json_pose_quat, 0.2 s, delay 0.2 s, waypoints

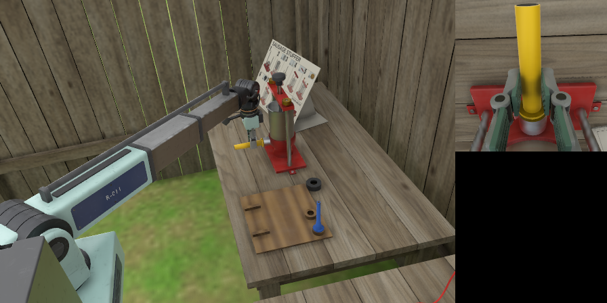R 666 -574 79, 0 1 -100, 100 0 0, 20. Base. Camera -570 -366 936, 82 -7 -57, -18 -98 -13
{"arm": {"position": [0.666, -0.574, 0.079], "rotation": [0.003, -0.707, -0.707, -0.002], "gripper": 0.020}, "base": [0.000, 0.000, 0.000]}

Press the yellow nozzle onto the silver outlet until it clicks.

{"arm": {"position": [0.667, -0.578, 0.078], "rotation": [-0.007, -0.709, -0.705, 0.007], "gripper": 0.000}, "base": [0.000, 0.000, -0.001]}
